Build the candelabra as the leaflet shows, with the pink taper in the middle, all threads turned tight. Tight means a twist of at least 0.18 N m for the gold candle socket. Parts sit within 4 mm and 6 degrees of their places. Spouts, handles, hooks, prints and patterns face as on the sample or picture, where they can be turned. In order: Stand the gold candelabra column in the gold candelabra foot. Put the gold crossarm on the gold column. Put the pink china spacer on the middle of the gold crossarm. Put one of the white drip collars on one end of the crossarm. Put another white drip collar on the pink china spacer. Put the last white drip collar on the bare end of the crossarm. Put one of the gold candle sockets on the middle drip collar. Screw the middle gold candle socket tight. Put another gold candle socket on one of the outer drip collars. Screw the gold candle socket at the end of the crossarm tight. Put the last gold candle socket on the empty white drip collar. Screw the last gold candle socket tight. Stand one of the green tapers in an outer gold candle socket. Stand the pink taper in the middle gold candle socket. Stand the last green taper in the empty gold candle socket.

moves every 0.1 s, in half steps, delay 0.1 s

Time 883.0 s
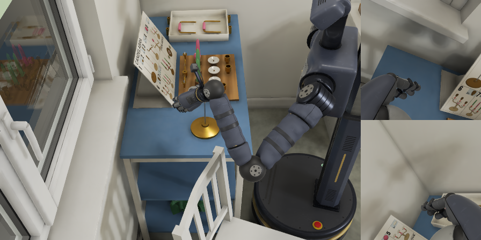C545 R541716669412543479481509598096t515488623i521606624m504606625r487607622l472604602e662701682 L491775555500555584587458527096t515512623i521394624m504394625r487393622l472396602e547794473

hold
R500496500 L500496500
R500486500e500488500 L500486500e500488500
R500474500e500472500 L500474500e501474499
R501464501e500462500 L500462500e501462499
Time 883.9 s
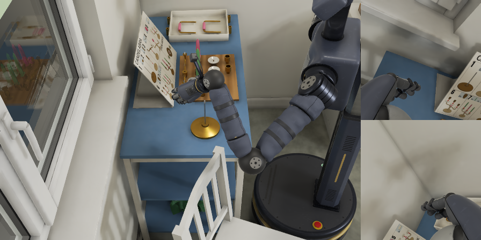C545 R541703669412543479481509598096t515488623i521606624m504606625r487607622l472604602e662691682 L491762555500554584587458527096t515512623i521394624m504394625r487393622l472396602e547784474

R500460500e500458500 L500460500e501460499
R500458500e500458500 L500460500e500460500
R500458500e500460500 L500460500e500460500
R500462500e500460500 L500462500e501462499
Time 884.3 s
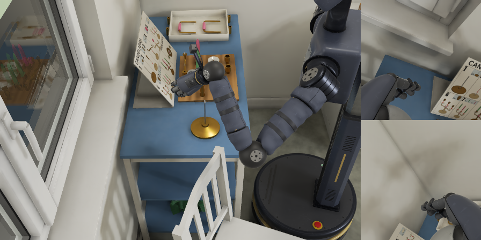C545 R541695669412543479481509598096t515488623i521606624m504606625r487607622l472604602e662682682 L491754555500555584587458527096t515512623i521394624m504394625r487393622l472396602e546775474

R500462500e500460500 L500462500e501460499
R500460500e500460500 L500460500e500460500
R500460500e500460500 L500460500e500460500
R500460500e500460500 L500460500e500460500
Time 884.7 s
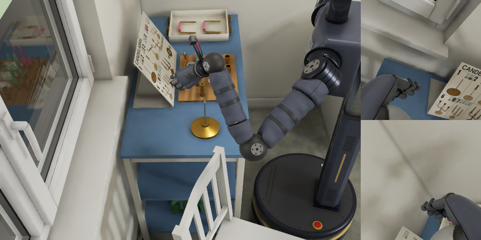C545 R540686669412543479481509598096t515488623i521606624m504606625r487607622l472604602e662673682 L491745555500555584587458527096t515512623i521394624m504394625r487393622l472396602e546766474

R500462500e499460501 L500462500e500462500
R500464500e500462503 L500462500e503462500
R500470500e500462503 L500468500e505464497
R500480500e500472503 L501480499e505476497
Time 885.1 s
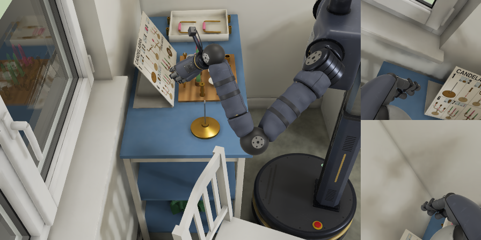C545 R540678669412543479482509598096t515488623i521606624m504606625r487607622l472604602e662664682 L491737555500555584587458527096t515512623i521394624m504394625r487393622l472396602e547757474

Le504490498
L500500500
hold
hold
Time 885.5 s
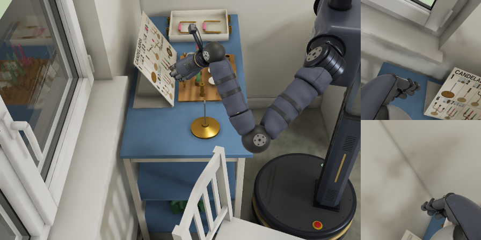C545 R540676669412543479481509598096t515488623i521606624m504606625r487607622l472604602e662661682 L491735555500555584587458527096t515512623i521394624m504394625r487393622l472396602e548754473

hold
B500500502
B497500510
B494500524
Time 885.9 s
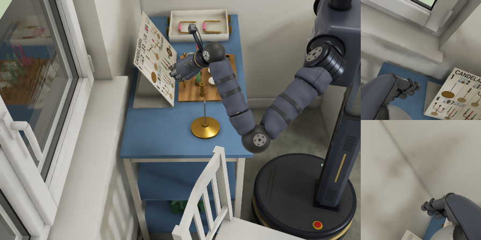C545 R540676669412543479481509598096t515488623i521606624m504606625r487607622l472604602e662661682 L491735555499555584587458528096t515512623i521394624m504394625r487393622l472396602e548754473

L503498497 B490500540
R502498494 L504498493 B487499553
B484499563
R502498494 B482499569
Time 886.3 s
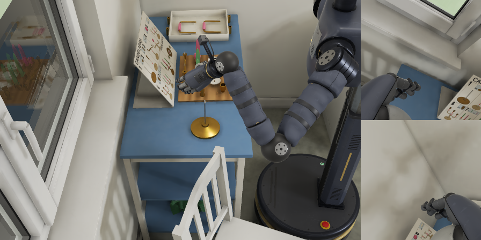C545 R532676654416543468469509594096t515488623i521606624m504606625r487607622l472604602e653661683 L499735534489555583582458539096t515512623i521394624m504394625r487393622l472396602e562754463

R501498499 L501498499 B481499571
B482499570
B483499566
B485499559
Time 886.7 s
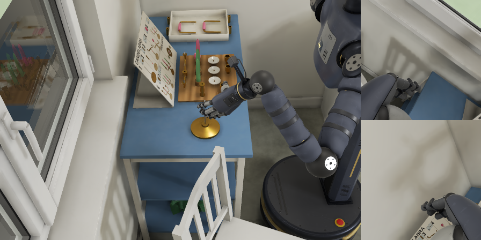C545 R524676627424543451449509586096t515488623i521606624m504606625r487607622l472604602e636660682 L517735503471554579572458555096t515512623i521394624m504394625r487393622l472396602e594754447

L499500501 B487499548
L497500503 B491500535
R499500504 B495500520
R498502506 L496500504
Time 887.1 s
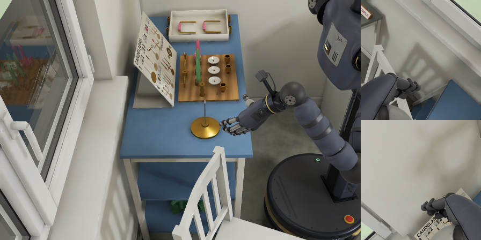C545 R522676610431543441438509578096t515488623i521606624m504606625r487607622l472604602e624660678 L532735486461554574564458564096t515512623i521394624m504394625r487393622l472396602e618754441

L496500504
L497500503
hold
hold
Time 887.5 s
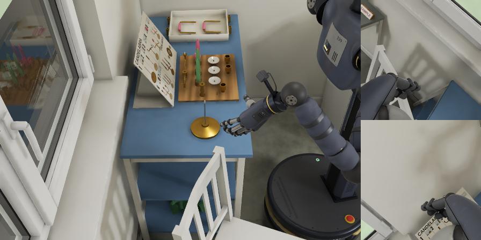C545 R521676610432543441438509578096t515488623i521606624m504606625r487607622l472604602e623661678 L531735487461555574564458565096t515512623i521394624m504394625r487393622l472396602e619754440

R503498500
hold
L499500501
hold
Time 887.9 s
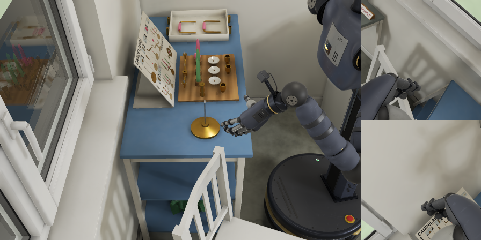C545 R522676610432543441438509578096t515488623i521606624m504606625r487607622l472604602e623661679 L531735487461555574564458565096t515512623i521394624m504394625r487393622l472396602e619754440

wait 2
Ri501500500r500495501
Rm501500500r500472499l501485506
Ri502500500m502500500r501440477l505454502
Rr502442452l507437477
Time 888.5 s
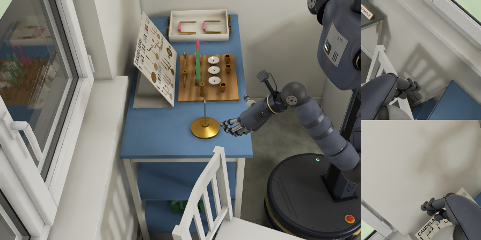C545 R522676610432543441438509578096t515488623i522605624m504606625r487597623l472601604e623661679 L531735487461555574564458565096t515512623i521394624m504394625r487393622l472396602e619754440

Rr505468448l506454454
Rl504483460
Rr500500489l501499481
Rl500501494
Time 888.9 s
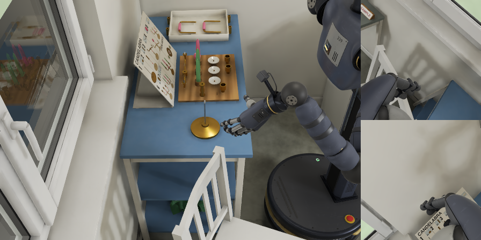C545 R522676610432543441438509578096t515488623i523606624m506606625r490540569l478538567e623661679 L531735487461555574564458565096t515512623i521394624m504394625r487393622l472396602e619754440

Rr500500499l501500496
R500504500496498499500
R500508497490496496500
R497516495483494493500e495512512
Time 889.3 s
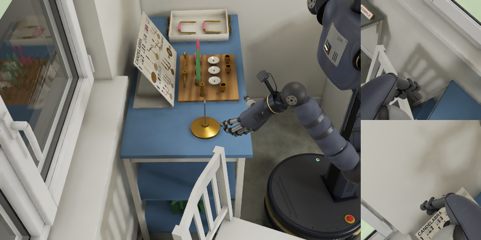C545 R522676610432543440438509578096t515488623i523606624m506606625r490540567l479539561e623661679 L531735487461555574564458565096t515512623i521394624m504394625r487393622l472396602e619754440

R495522490474492490500e494518516
R496526489462490488500e490530523
R496530486455486484500e488540529
R497530482446484482500e485548532
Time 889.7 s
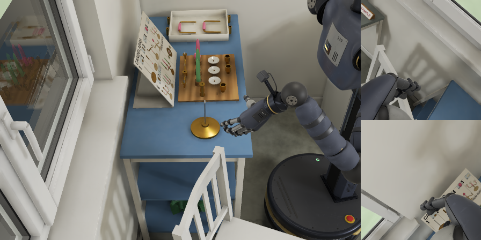C545 R521681608439534429435529570096t515488623i523606624m506606625r490540566l479539560e621666683 L531735487461554574564458565096t515512623i521394624m504394625r487393622l472396602e619754440

R499528480437486481500e484556534
R499524480428486479500e481566537
R497516482421484478500e479574535
R496510486413484474500e478582534
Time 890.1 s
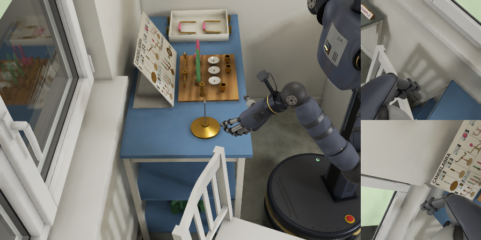C545 R521685603450504413435565540096t515488623i523606624m506606625r490540566l479539560e617677690 L531735487461555574564458565096t515512623i521394624m504394625r487393622l472396602e619754440

R493504496405488472500e478592531
R486502509398492471500e477598525
R480502522392494468500e477606520
R473508537389498466500
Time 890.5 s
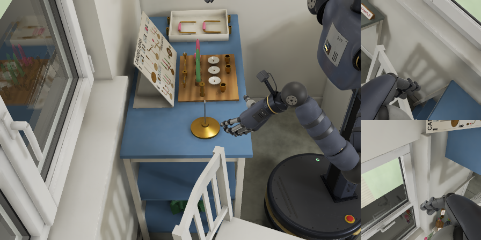C545 R520685602454460421448584487096t515488623i523606624m506606625r490540566l479539560e613696696 L531735487461555574564458565096t515512623i521394624m504394625r487393622l472396602e619754440

R464522553386502463500
R456540565383506460500
R449568573381510456500
R449600573382516452500
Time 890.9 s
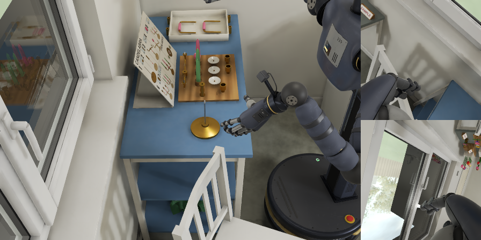C545 R511688616434427482470547417096t515488623i523606624m506606625r490540566l479539560e608722698 L532735487461555574564458565096t515512623i521394624m504394625r487393622l472396602e619755440

R456634565386520447500e489620464
R465660549389522442500e493612456
R479680530391524439500e493608448
R492688509393528437500e491602441
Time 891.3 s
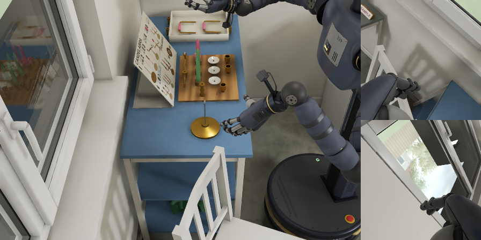C545 R500717632414471542463480410096t515488623i523606624m506606625r490540566l479539560e606748690 L531735487461555574564458565096t515512623i521394624m504394625r487393622l472396602e619754440

R504676493391530439500e485586439
R509650481390532446500e478568440
R510616477394536457500e471550445
R508582475403540465500e466532451
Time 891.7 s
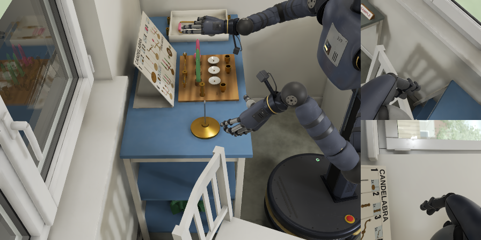C545 R501758631430550550429445455096t515488623i523606624m506606625r490540566l479539560e603767678 L531735487461555574564458565096t515512623i521394624m504394625r487393622l472396602e619754440

R506556476415540470500e465520458
R504540474425538476500e465514464
R504530474434538479500e467510468
R507522474442536481500e470506471
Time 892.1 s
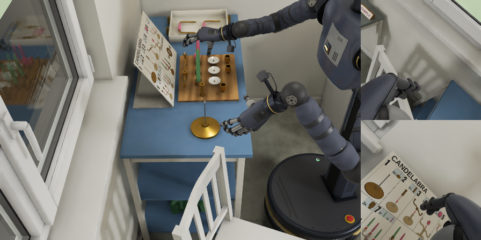C545 R503773625454586524413451509096t515488623i523606624m506606625r490540566l479539560e596773668 L531735487461555574564458565096t515512623i521394624m504394625r487393622l472396602e619754440

R508516473449534482500e473504473
R510512474458530484500e474504475
R508510475465526485500e477502477
R507508480469524486500e481500483
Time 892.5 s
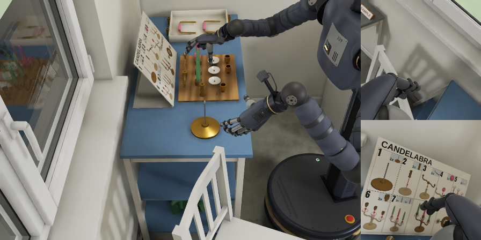C545 R505779617471595492416479551096t515488623i523606624m506606625r490540566l479539560e590774662 L531735487461555574564458565096t515512623i521394624m504394625r487393622l472396602e619754440

R507504483475520489500e484500485
R506504487484514491500e488500487
R504502490490510494500e491500489
R502500494493506496500e494498495
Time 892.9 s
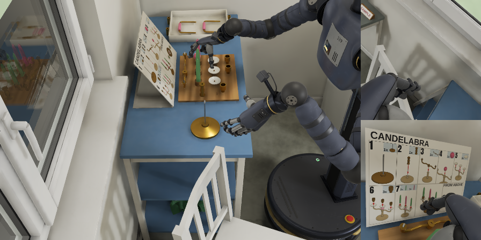C545 R507780613477595478424497565096t515488623i523606624m506606625r490540566l479539560e587774659 L531735487461555574564458565096t515512623i521394624m504394625r487393622l472396602e619754440

hold
hold
hold
hold
R500518500t500506501i500490501m500493500
